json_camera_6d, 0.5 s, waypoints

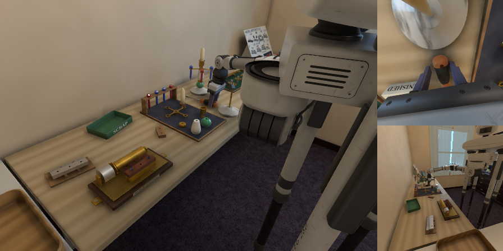R 129 -123 1188, -16 79 59, -55 42 -72, 46. Base. Camera 1348, 5 -84 -54
{"arm": {"position": [0.129, -0.123, 1.188], "rotation": [0.818, 0.441, -0.370, -0.553, 0.424, -0.717], "gripper": 0.046}, "base": [0.000, 0.000, 0.000]}

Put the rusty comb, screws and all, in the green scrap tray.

{"arm": {"position": [0.106, -0.168, 1.100], "rotation": [0.901, 0.370, -0.226, -0.380, 0.423, -0.823], "gripper": 0.037}, "base": [0.000, 0.000, 0.000]}
